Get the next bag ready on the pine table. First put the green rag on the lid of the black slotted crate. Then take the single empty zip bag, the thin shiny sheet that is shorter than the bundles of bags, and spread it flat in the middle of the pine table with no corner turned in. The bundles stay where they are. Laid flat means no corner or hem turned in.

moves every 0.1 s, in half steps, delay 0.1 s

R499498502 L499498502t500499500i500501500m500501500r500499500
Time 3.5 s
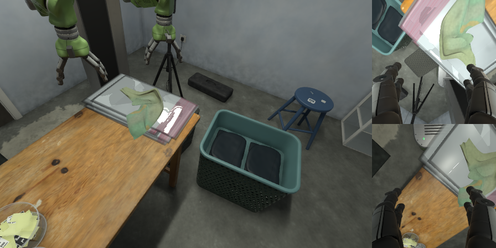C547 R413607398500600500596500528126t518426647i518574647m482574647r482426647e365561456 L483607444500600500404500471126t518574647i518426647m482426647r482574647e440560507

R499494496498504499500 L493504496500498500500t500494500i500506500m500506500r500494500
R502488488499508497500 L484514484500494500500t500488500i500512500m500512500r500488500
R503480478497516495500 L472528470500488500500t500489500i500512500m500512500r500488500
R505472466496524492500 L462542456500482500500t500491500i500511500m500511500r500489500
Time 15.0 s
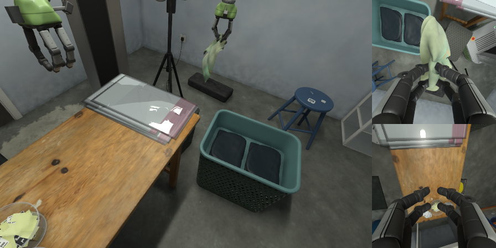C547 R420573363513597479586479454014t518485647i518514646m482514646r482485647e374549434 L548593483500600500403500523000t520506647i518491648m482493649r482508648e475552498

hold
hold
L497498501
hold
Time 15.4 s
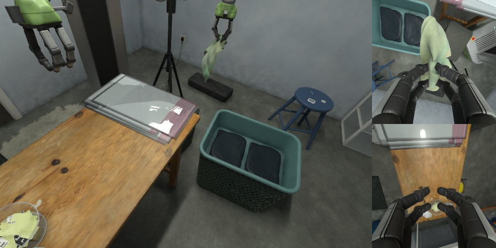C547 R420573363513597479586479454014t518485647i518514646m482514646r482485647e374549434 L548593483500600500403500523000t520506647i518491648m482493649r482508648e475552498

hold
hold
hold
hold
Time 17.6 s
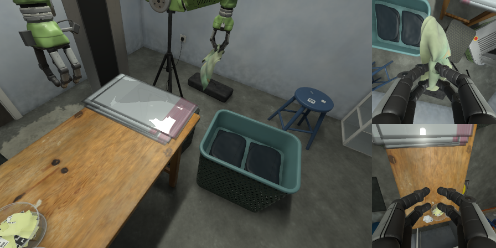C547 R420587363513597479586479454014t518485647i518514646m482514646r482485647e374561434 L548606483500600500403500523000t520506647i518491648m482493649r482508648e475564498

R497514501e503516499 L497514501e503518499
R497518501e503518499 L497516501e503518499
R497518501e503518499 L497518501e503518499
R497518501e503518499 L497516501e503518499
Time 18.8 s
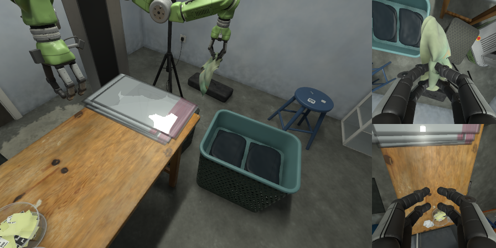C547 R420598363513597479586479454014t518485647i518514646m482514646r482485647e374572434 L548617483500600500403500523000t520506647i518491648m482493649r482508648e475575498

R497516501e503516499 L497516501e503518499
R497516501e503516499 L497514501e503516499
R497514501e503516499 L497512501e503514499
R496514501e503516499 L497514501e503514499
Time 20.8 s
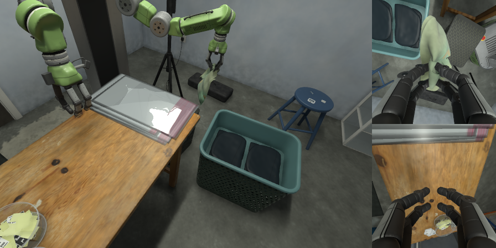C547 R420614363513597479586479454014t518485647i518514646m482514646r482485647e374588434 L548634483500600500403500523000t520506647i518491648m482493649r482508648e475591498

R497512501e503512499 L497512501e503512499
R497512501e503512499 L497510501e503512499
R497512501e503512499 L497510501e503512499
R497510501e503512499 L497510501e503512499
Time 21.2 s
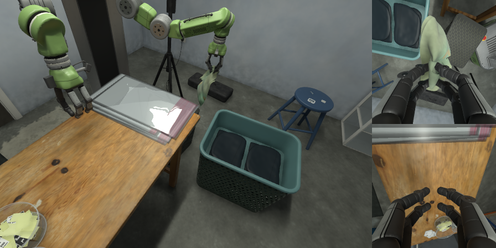C547 R420617363513597479586479454014t518485647i518514646m482514646r482485647e374591434 L548636483500600500403500523000t520506647i518491648m482493649r482508648e475594498

R499510502e503512499 L497510501e503512499
R499514502e503514499 L497512501e503514499
R497514501e503514499 L497512501e503514499
R497514501e503514499 L498514499e503514499
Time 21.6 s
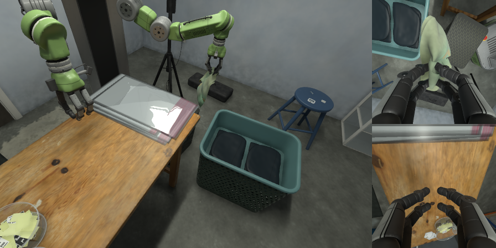C547 R420620363513597479586479454014t518485647i518514646m482514646r482485647e374594434 L548639483500600500403500523000t520506647i518491648m482493649r482508648e475597498

R497512501e503514499 L498514499e503514499
R497514501e503514499 L497514501e503514499
R497512501e503512499 L497510501e503514499
R497510501e503512499 L497510501e503512499
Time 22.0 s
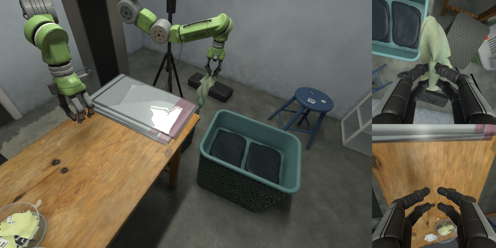C547 R420623363513597479586479454014t518485647i518514646m482514646r482485647e374597434 L548642483500600500403500523000t520506647i518491648m482493649r482508648e475600498

R497510501e503512499 L499510502e503512499
R497512501e503512499 L497510501e503512499
R497512501e503512499 L497512501e503514499
R497512501e503512499 L497512501e503514499
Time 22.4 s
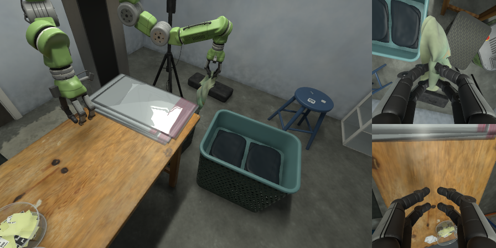C547 R420625363513597479586479454014t518485647i518514646m482514646r482485647e374599434 L548645483500600500403500523000t520506647i518491648m482493649r482508648e475603498

R497512501e503512499 L497510501e503512499
R497512501e503512499 L499510502e503512499
R497512501e503512499 L497512501e503512499
R497510501e503510499 L497510501e503512499
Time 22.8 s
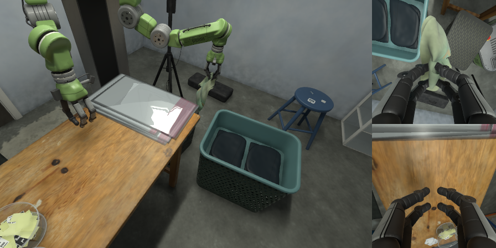C547 R420628363513597479586479454014t518485647i518514646m482514646r482485647e374602434 L548648483500600500403500523000t520506647i518491648m482493649r482508648e475605498

Re503508497 Le503508499
hold
Re503500497 Le504502499
hold
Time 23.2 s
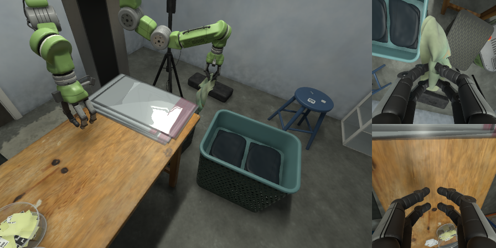C547 R420630363513597479586479454014t518485647i518514646m482514646r482485647e374604434 L548649483500600500403500523000t520506647i518491648m482493649r482508648e475607498

hold
hold
hold
hold
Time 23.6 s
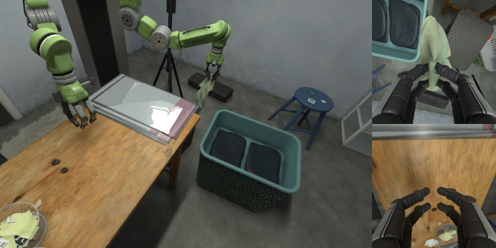C547 R420630363513597479586479454014t518485647i518514646m482514646r482485647e374604434 L548649483500600500403500523000t520506647i518491648m482493649r482508648e475607498

hold
hold
hold
L498518499
L498540499
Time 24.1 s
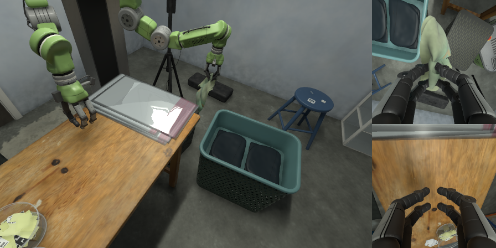C547 R420630363513597479586479454014t518485647i518514646m482514646r482485647e374604434 L548649483500600500403500523000t520506647i518491648m482493649r482508648e475607498

L497568501
R499498502 L493588502
L484604503
L473606506
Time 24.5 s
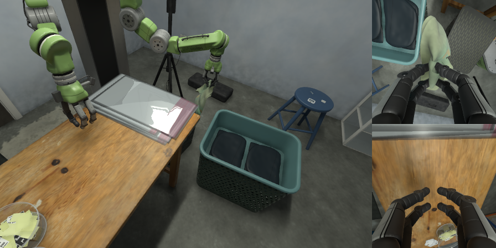C547 R420630363513597479586479454014t518485647i518514646m482514646r482485647e374604434 L547663483500600500403500523000t520506647i518491648m482493649r482508648e473613498

L460604508
L448600511
L437592513
L427584516
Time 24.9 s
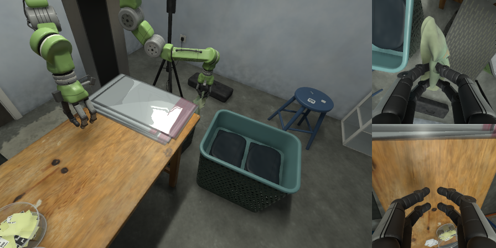C547 R420630363513597479586479454014t518485647i518514646m482514646r482485647e374604434 L540685485500600500403500523000t520506647i518491648m482493649r482508648e465621500

L421580516
L417578517
L421574516
L430572515
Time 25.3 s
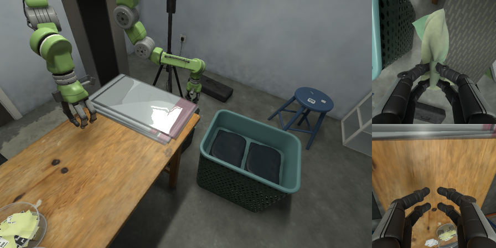C547 R420630363513597479586479454014t518485647i518514646m482514646r482485647e374604434 L524703488500600500403500523000t520506647i518491648m482493649r482508648e450626503

L448566511
L467558506
L484548503
L493538502
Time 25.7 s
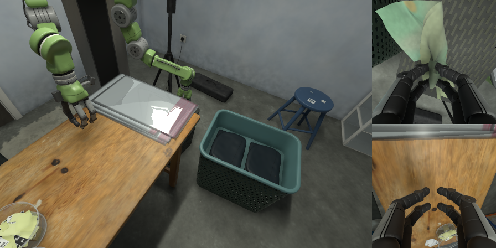C547 R420630363513597479586478454014t518485647i518514646m482514646r482485647e374604434 L513717490500600500403500523000t520506647i518491648m482493649r482508648e442628505

L497522501
hold
hold
hold
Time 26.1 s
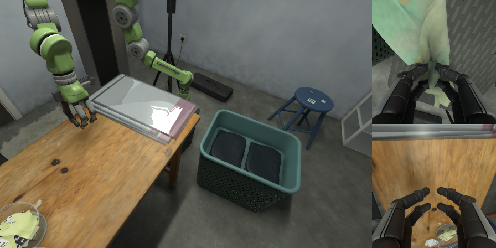C547 R420630363513597479586478454014t518485647i518514646m482514646r482485647e374604434 L512723490500600500403500523000t520506647i518491648m482493649r482508648e443629505

hold
L488500505
L474500510
L462498515
L457498517
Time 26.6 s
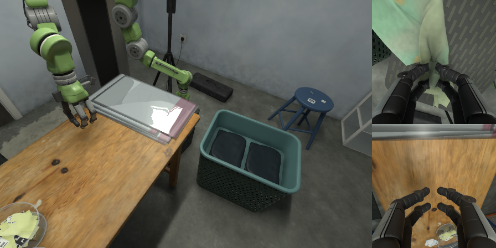C547 R420630363513597479586479454014t518485647i518514646m482514646r482485647e374604434 L510723491500600500403500523000t520506647i518491648m482493649r482508648e440629505

L454500519
L457500517
L463500515
L471500512
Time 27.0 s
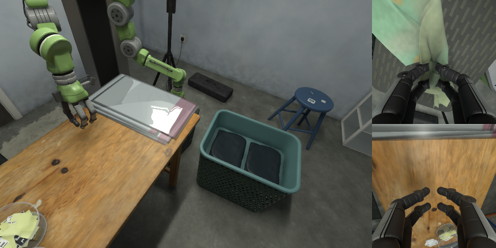C547 R420630363513597479586478454014t518485647i518514646m482514646r482485647e374604434 L501723495500600500403500523000t520506647i518491648m482493649r482508648e431628506

L483500507
hold
hold
hold
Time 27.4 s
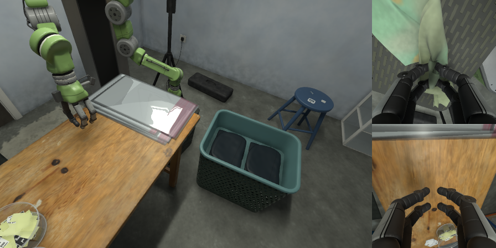C547 R420630363513597479586478454014t518485647i518514646m482514646r482485647e374604434 L497723497500600500403500523000t520506647i518491648m482493649r482508648e428627507

hold
R512502514501500503500 Lt499471480i500543468m500542467r500458468
R531504529 Lt499493493i500518488m500517487r500483488
R552508548503500505500 Lt499521499i500484498m500483498r500517498
R566512561502500507500 L500496500t499529500i500471499m500470499r500530499
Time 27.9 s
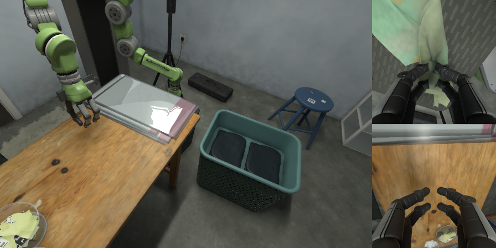C547 R423630366512597480587480454014t518485647i518514646m482514646r482485647e376604435 L497723496500600500403500523000t520508647i518491647m482492648r482508647e428627507

R576514571502500507500 L501482503t499533501i500465501m500465500r500535501
R581514575504502508500 L504462508t500517500i500479500m500478500r500522500
R583512575504502508500 L506438514t500505500i500492500m500492500r500508500
R581514575504500508500 L509418518i500499500m500501500r500500501
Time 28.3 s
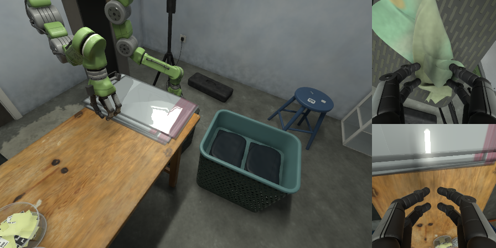C547 R438633380506598482587486453014t518485647i518514646m482514646r482485647e384604440 L497719497500600500403500523061t518540647i518462646m482462647r482538647e427626507

R580514576504500508500 L510406522t500496500i500506500m500506500r500494500e487492496
R580514576504500508500 L511402525t500492499i500514498m500514498r500486498e494492494
R581512575504500508500 L511404525t500499500i500500501m500499500r500500499e501490492
R581512575503500505500 L512414523t500502500i500496500m500496500r500504500e506488494
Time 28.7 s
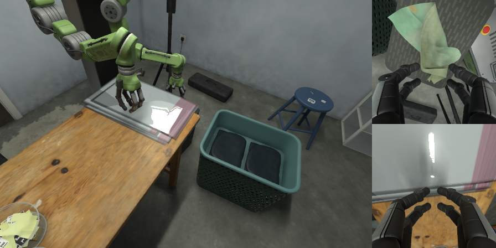C547 R456637396500599485588493452014t518485647i518514646m482514646r482485647e395601445 L500700501501600500403501523053t519536647i518466646m482466646r482534646e423624506

R576514571503500505500 L508434520i500493501e510492495
R568512564503500505500 L504456514
R554508549503500503500 L502478507
R535504534
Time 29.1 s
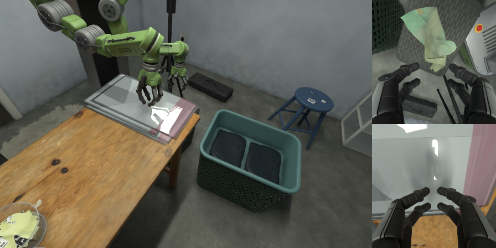C547 R474640412493599487588499452014t518485647i518514646m482514646r482485647e409593450 L502685505501600500403501523059t519538646i518463647m482463646r482537646e424622505

R515500518
hold
R497498501500500500500
hold
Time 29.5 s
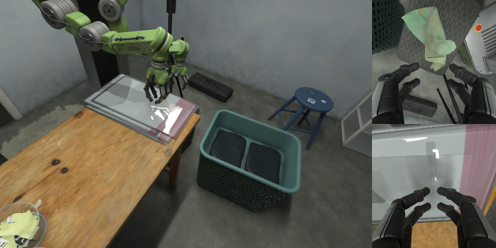C547 R477640415494599487588500452014t518485647i518514646m482514646r482485647e411593451 L502685505500600500403500523059t519538646i518463647m482462646r482538646e424622505

hold
R498516499
R498534499
R497540501
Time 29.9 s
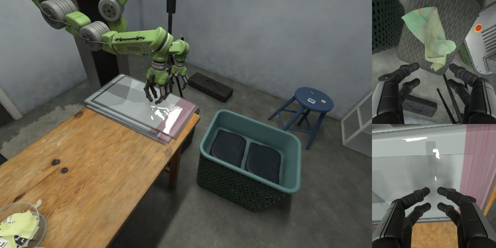C547 R477642415493599487588500452014t518485647i518514646m482514646r482485647e411593451 L502685505500600500403500523059t519538646i518463647m482462646r482538646e425622505

R497534501
R497520501
hold
hold
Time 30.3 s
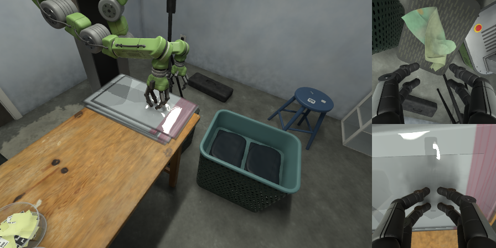C547 R477648415493599487588500452013t518485647i518514646m482514646r482485647e410595451 L502685505500600500403500523059t519538646i518463647m482462646r482538646e425622505

Ri500501501
hold
R497500501i500502501
R496498499
R489498488500500500500
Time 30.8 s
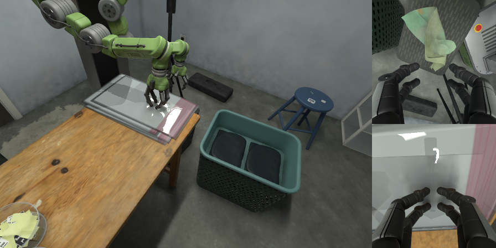C547 R477648415493599487588500452013t518485647i518514646m482514646r482485647e410595451 L502685505500600500403500523059t519538646i518463647m482462646r482538646e425622505

R483498475
R475500460i500502501
R470500450
R467500445
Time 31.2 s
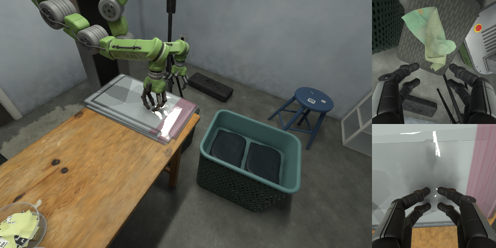C547 R474648409493599488588500452013t518485646i518515647m482514646r482485647e409596449 L502685505500600500403500523059t519538646i518463647m482462646r482538646e425622505

R467500445
R468500443
R467500445
R469500448
